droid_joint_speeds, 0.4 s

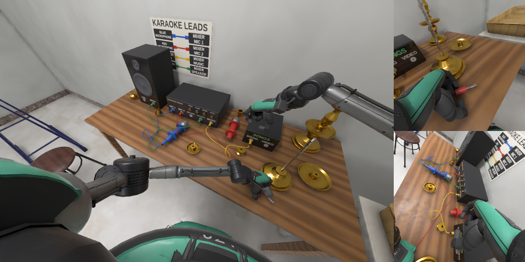R joints 70 48 -67 103 76 -67 1, 499 -110 224, -7 -7 -100, 64 76 -10, 17, tips 17 24 107, 17 69 108, 7 44 74, -10 40 66, -22 39 59. L joints 41 10 -81 83 39 -39 40, 336 -200 -1, -29 -32 -90, -75 67 0, 18, tips 17 -24 107, 17 -70 108, 6 -44 74, -10 -40 66, -21 -39 59. Torso joints 320. Base. Head 14 45. Camera 102 20 595, 65 17 -74, 24 -97 -1

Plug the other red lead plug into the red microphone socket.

[0.00, 0.00, 0.00, 0.00, 0.00, 0.00, 0.00, 0.82, 0.000, 0.000, 0.000, 0.000, 0.000, 0.000, 0.000, 0.000, 0.000, 0.000, 0.000, 0.000, 0.000, 0.000, 0.000, 0.00, 0.00, 0.00, -0.01, 0.00, 0.00, -0.01, 0.81, 0.000, 0.000, 0.000, 0.000, 0.000, 0.000, 0.000, 0.000, 0.000, 0.000, 0.000, 0.000, 0.000, 0.000, 0.000, 0.000, 0.000, 0.000, 0.000, 0.00, 0.00]
